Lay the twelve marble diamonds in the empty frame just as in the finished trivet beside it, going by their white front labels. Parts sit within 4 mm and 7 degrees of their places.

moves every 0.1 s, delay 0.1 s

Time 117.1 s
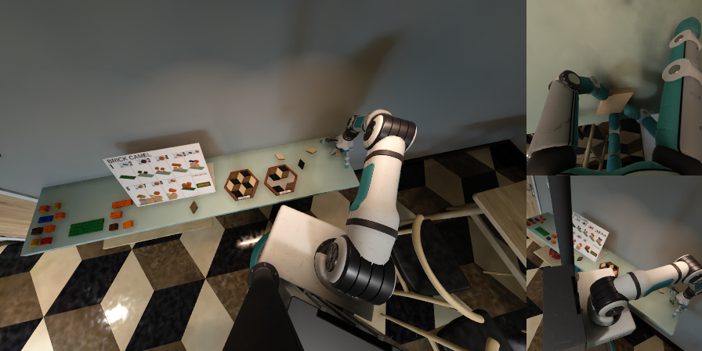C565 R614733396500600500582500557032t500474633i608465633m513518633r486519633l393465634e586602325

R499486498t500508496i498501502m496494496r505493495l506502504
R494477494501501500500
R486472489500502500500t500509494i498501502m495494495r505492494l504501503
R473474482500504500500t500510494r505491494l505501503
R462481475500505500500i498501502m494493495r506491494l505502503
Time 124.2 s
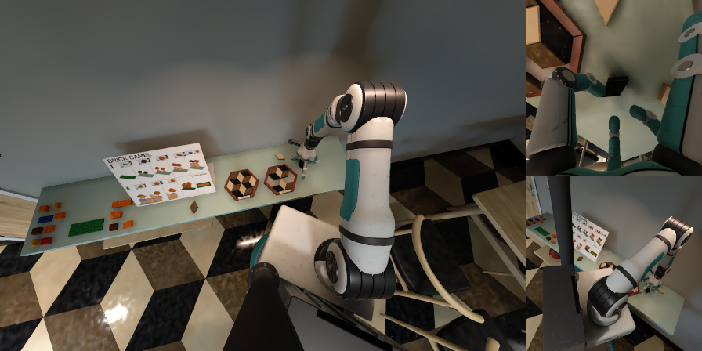C565 R557722375500600500599500517048t500468633i613464629m519526633r481526633l387463629e556572321

hold
R500506500
R499513500501500499500
R499517499
R500518499
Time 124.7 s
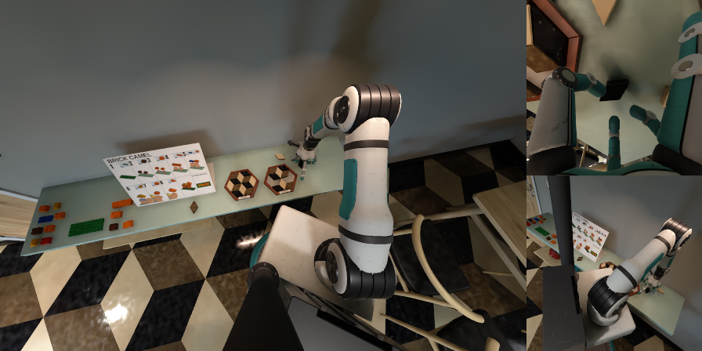C565 R557726375500600500599499516048t500468633i613464629m519526633r481526633l387463629e556575322

R501516499
R501513499
R500508498
R500504499
hold
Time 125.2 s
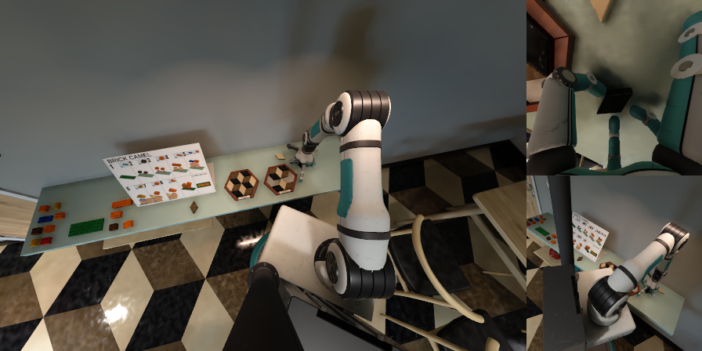C565 R557733375501600500599499516048t500468633i613464629m519526633r481526633l387463629e556581325

hold
Rt500501500m499499500r501499500
Rt500504500m497496500r503496500
hold
Rr503496500
Rm497495500r503495500
Rt500501500m497495500r503496500
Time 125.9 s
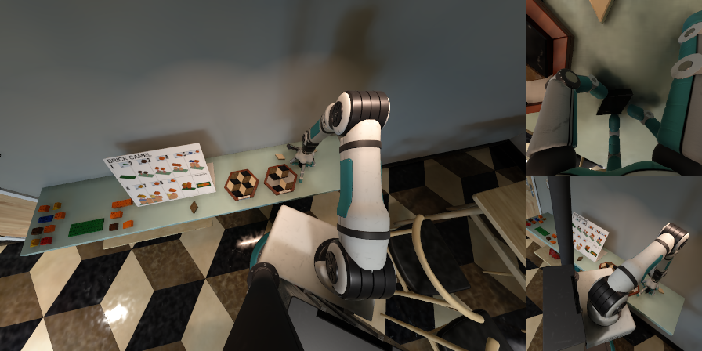C565 R557733375501600500599499516040t500472633i613464629m517523633r484522633l387463629e556581325

Rt500504500m497495500r503495500
Rt500506499m496495499r503495499
Rt500501499m496495499r500500499
Rt500503498i499500501m498498498r502497498l501500501
Rt500504497i496501503m498497497r503496497l504501503
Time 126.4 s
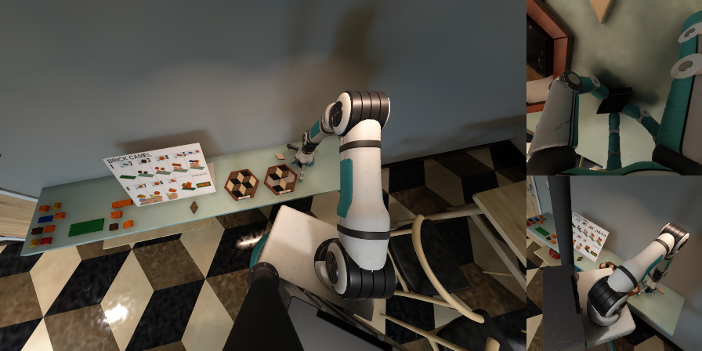C565 R557733375501600501599499516032t500473633i613464629m513518634r486519633l387463629e556581325

Rt500504498i495501504l505502505
Ri495501505l506502505
Rl505502504
Rt500505497i495502504m497496497r503495497
R501499498i497501503l504501503
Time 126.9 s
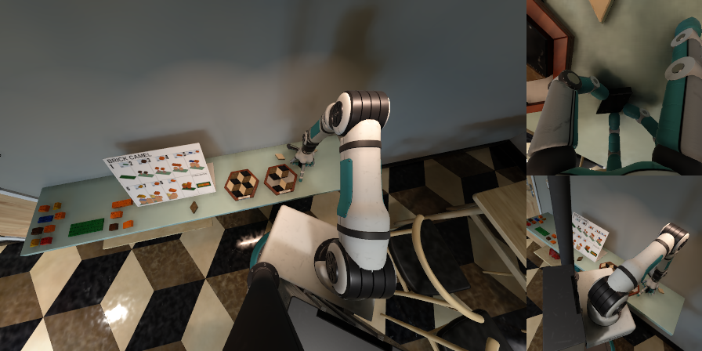C565 R557733375501600500599499516032t500473633i608465634m513518633r486519633l394466635e556581325

R501493498t500506496r504494496l504501503
R500486498500499501500t500507496i497501502m497495496l504501503
R496479495500494501500i498501501m496495496r504493496l504501503
R492476489500488500500
R487478484500480500500t500508495i496501502m495494495r505492495l504501502
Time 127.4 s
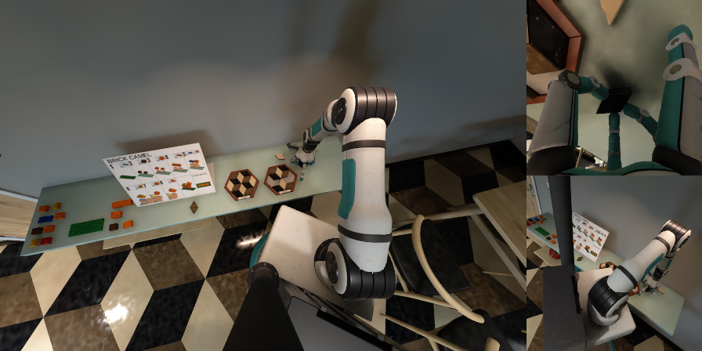C565 R556727374500600500598500522031t500474633i603467637m513518633r487519633l399467639e556577323

R483484479500474500500t500509495i494502504l503501502
R480489475500471500500t500509494i494502504m495493495r505492494l503501502
R478492472500470500500t500510493i495502503m495493494r506491493l503501502
R478494472500470500500i496501502m494492494l503501502
R478496473500470500500t500511493i496501502r506490493l503501501
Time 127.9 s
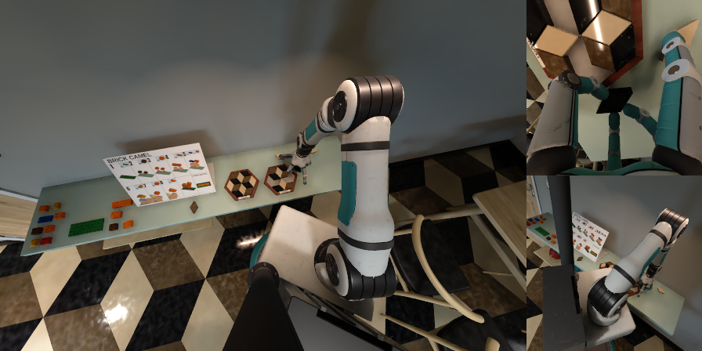C565 R545720362500600501575500566031t500474633i596469641m513518633r487519633l404469642e550567317

R480497474499470500500
R481498476499471501500t500512492i497501502m494491493r506489492l503501501
R484499480500475501500i497501502m493491493r507489492l503501502
R487499484500481500500
R493499489500490500500i497501501l503501502
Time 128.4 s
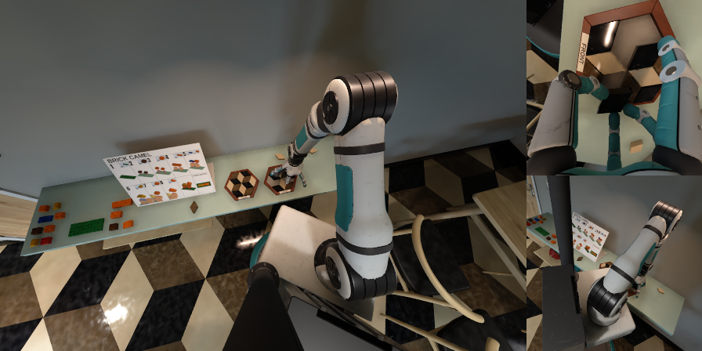C565 R535720350500600500533500595031t500474633i592470644m513518633r487519633l408470644e543562314

hold
hold
hold
R500503500500501500500
R499508500
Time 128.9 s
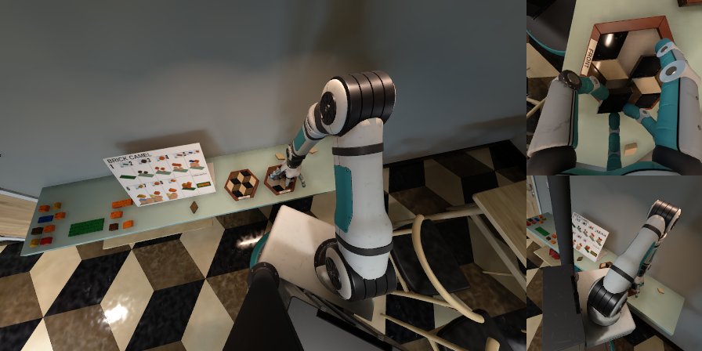C565 R534720349500600500528500596031t500474633i589471645m513518633r487519633l410471645e541562313

R499512500500501500500
R500512500
R500512499
R501510498500500500500
R501508498
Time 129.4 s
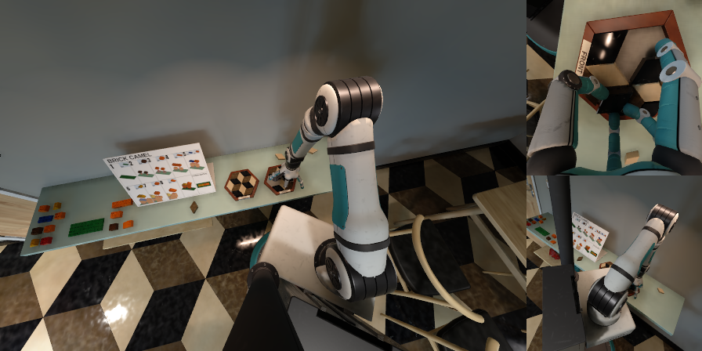C565 R534727349500600500529500596031t500474633i589471645m513518633r487519633l410471645e540567316

R501506499
R500503499
R500501498t500509494m495493495r505491494l501500500
Rt500503498m498498498r502497498
Rt500499500m500501500r500501500l499500500
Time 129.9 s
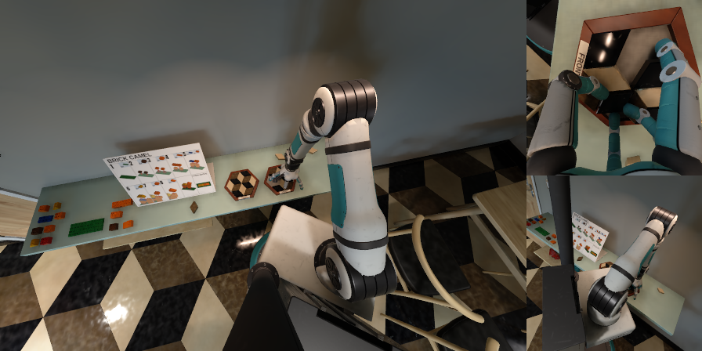C565 R534729349500600500529500596031t500474633i589471645m513518633r487519633l411471645e540570318

Rl499500500
Rt500498500m501501500r499501500
Rt500497500i507498497m503504500r497503500l494498497
Rt500495501i512496493m505506500r495506500l487496492
Rt500495502i513496492m505507500r495506500l484495489
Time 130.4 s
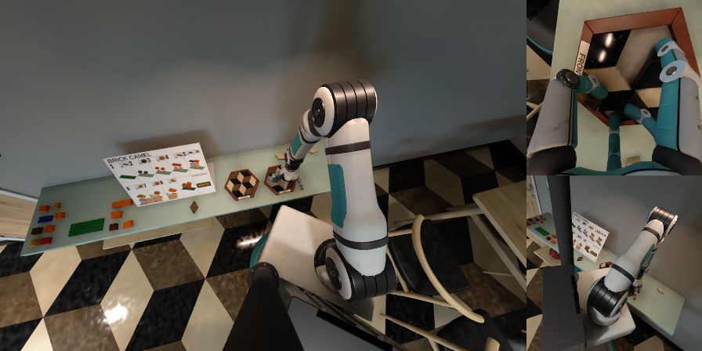C565 R534729349500600500529500596036t500471633i593470643m514520633r485521633l407470644e540570318

Rt500497500i513496491l485495489
Rt500499499i510497493l489496491
Ri507498495l493498494
Ri506498495
Ri505498496l498499498
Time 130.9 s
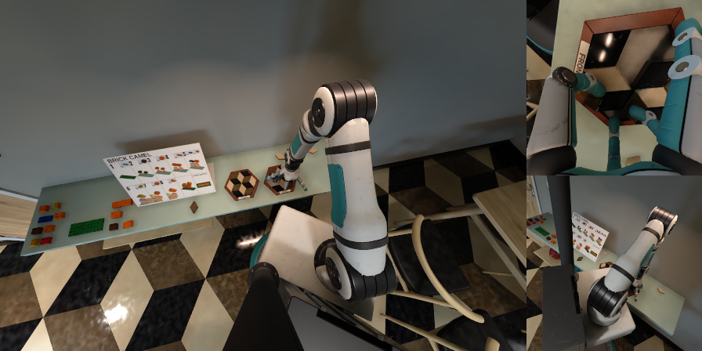C565 R534729349500600500529500596048t500468633i608465633m519526633r481526633l389464631e540570318

hold
hold
R500492498
R501485500
R507480506500499500500
R514478514500497500500
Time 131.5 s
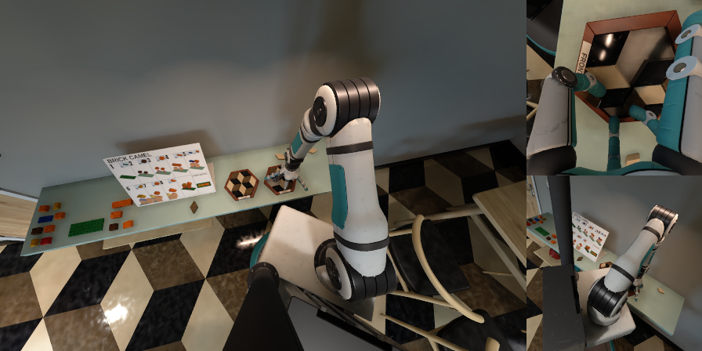C565 R534727349500600500529500596048t500468633i613463629m519526633r481526633l388463629e540567317

R523481525500495500500
R530486534500493500500
R534492539500493500500
R535495540500493500500
R536497540501493499500
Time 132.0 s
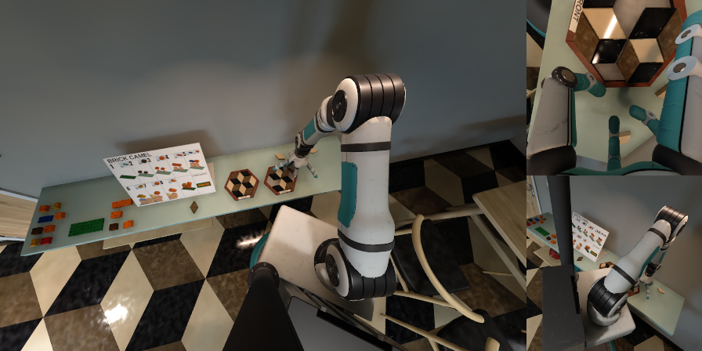C565 R544719361500600500521501598048t500468633i613463629m519526633r481526633l388463629e550565317

R536499540501493499500
R535501541501493500500
R535503540500493500500
R533505537500493500500
R529506533501493500500
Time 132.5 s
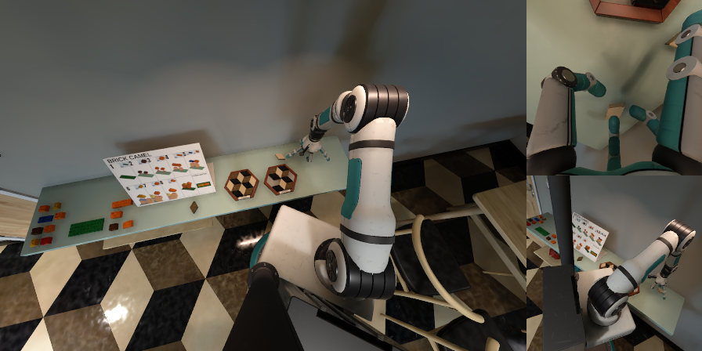C565 R565719386500600499506501600048t500468633i613463629m519526633r481526633l388463629e560576323

R523505525501495499500
R516504517501497499500
R508502508
hold
hold
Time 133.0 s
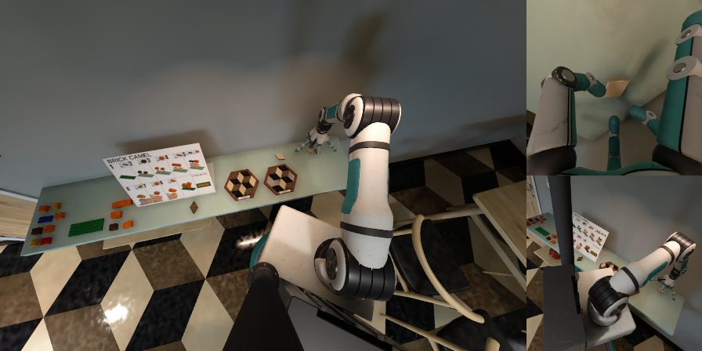C565 R576722398500600500498500600048t500468633i613463629m519526633r481526633l388463629e566587327

hold
hold
hold
R500505500
R499512501
R499518500
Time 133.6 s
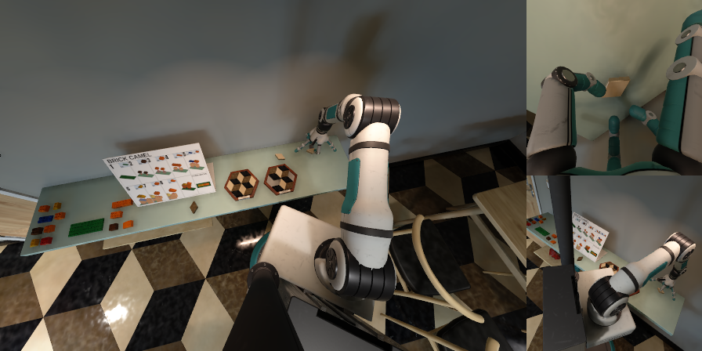C565 R576723398500600500498500600048t500468633i613463629m519526633r481526633l388463629e566587327

R500519499
R500516499
R500512498
R500507499
R501504499
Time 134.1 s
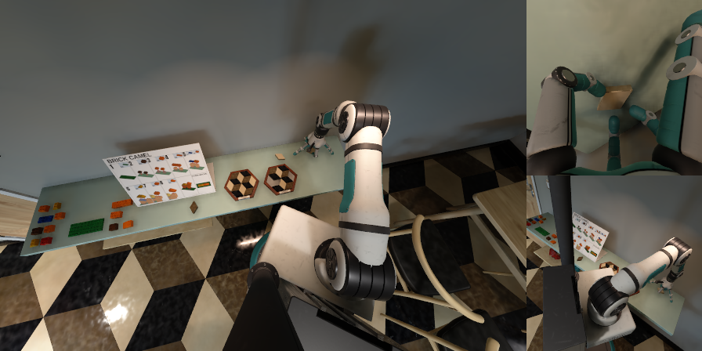C565 R575732399500600500498500600048t500468633i613463629m519526633r481526633l388463629e566595329

hold
hold
Rt500501500m499499500r501499499
Rt500505500m497496500r503496499
hold
Rt500503500m497496500r503496500
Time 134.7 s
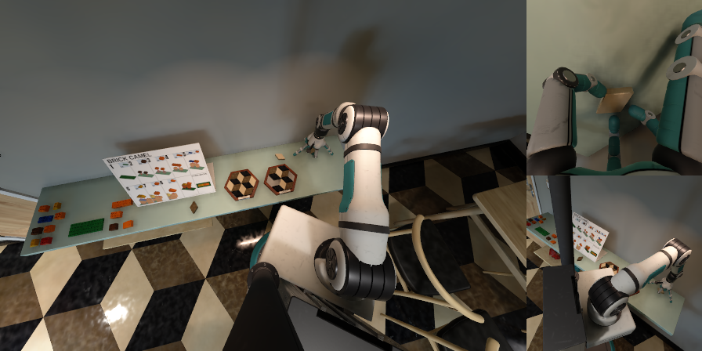C565 R575733399500600500498500600045t500469633i613463629m518525633r482525633l388463629e566596329

Rm497495500r503496500
Rt500503500m497495500r503496500
Rt500506500m497495500r503496500
Rm497496499r503496500
Rt500499500m499499499r501498500
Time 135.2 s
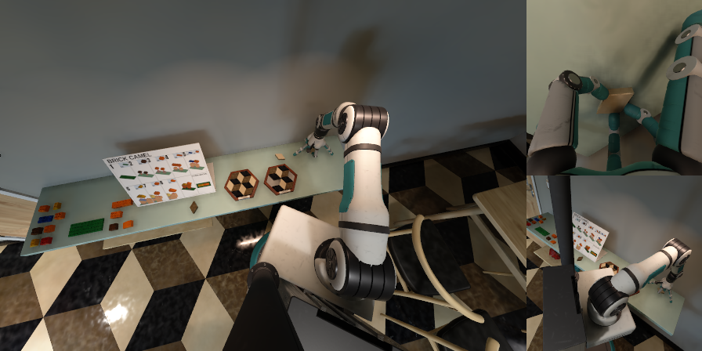C565 R575733399500600500498500600032t500474633i613463629m514519634r486519633l388463629e566596329

Rt500503497i499500501m497496497r502497497l501501501
Ri498501502l503501503
R500500498t500505498i497501503r503497498l504502504
Rt500506498i497501503m497496498r503497498l504501504
Rt500506497i497501503m497495497r503496497l506502505
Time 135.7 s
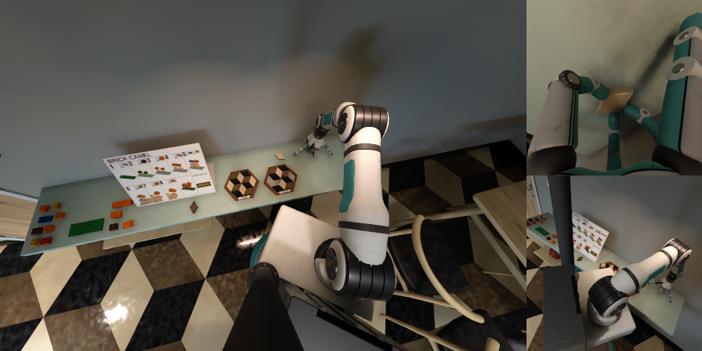C565 R575733399500600500498500600032t500474633i611464631m513518633r486518633l391464632e566596329

Ri497501503m496495497r504495497l504501503
R500499499
R500493498t500507496i497501502m496494496r504494496l503501502
R500486498t500508495m495493495r505494495l504501503
R495477495500504501500i499500501l505502503
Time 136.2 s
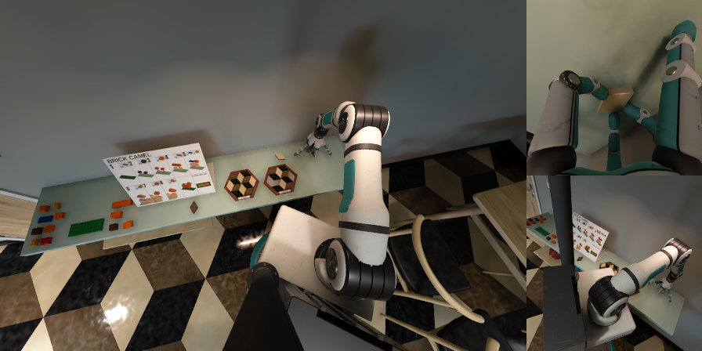C565 R575731398500600500498500600032t500474633i605466636m513518634r486519633l396466636e566595329

R488473489500509501500
R476474480500517500500t500509494i502500499m495492494r506493494l504501502
R466479471500524500500t500510494m494491494r506492494l503501502
R457485464500527500500i499500501l503501502
R453490460499527500500t500511493m493491493r506491493l504501502
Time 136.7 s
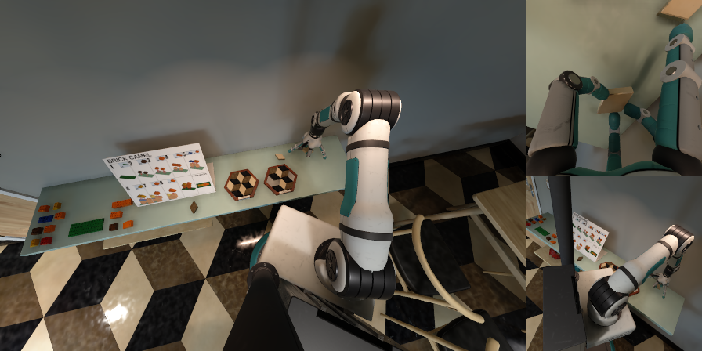C565 R563720389500600501527500596032t500474633i604466637m514518634r487519633l402468640e560580324

R451494459499527500500
R451496460500527501500t500512492i498501501m493490492l504501502
R451498459500527501500t500513492r507490492l503501502
R451499459500527500500
R451500459499527500500t500513491i501500499m492489492l503501502
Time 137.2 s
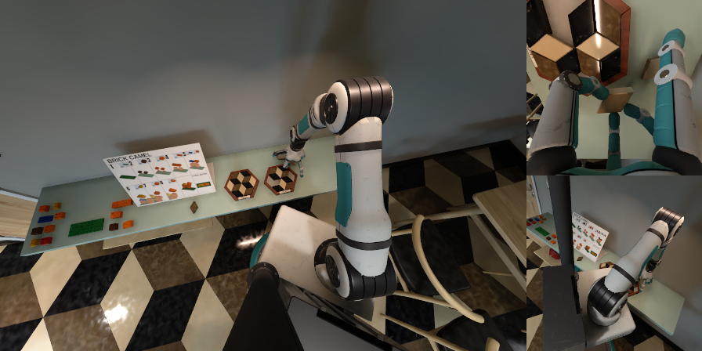C565 R537718368500600500570500572031t500474633i598468641m513518634r486519633l407470643e546567318

R452501460499527501500
R458502465500527501500
R465502470500525501500i503499498l502501501
R473502477500519501500
R481501484500513500500
